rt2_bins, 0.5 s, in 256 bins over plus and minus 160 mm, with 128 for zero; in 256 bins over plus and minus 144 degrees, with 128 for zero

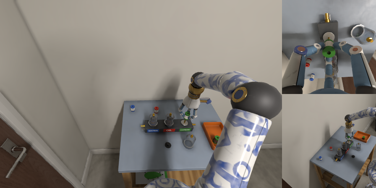R 545 -142 127, -1 1 -100, -82 58 1, 23, tips 0 -20 146, 17 10 146, -16 9 146. Base. Camera 25 148 749, 76 -2 -66, -3 -100 0

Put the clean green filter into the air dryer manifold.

0 128 128 100 128 128 128 240 128 128 128 128 128 128 128 128 128 128 128 128
